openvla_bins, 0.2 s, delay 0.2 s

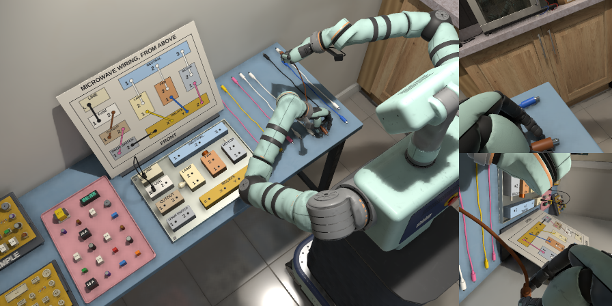R 179 -314 1384, -43 -21 88, -78 57 -25, 1, tips 12 30 104, 15 49 106, 6 38 53. L 324 -78 1465, 34 70 63, -76 60 -26, 12, tips 12 -22 105, 12 -56 105, 6 -37 62. Base. Camera 1289, -6 -47 -88

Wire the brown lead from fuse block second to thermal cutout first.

130 130 123 128 128 128 1 128 127 128 128 129 129 128 128 128 128 128 128 128 128 128 40 128 128 128 128 128 128 128 128 128 128 128 128
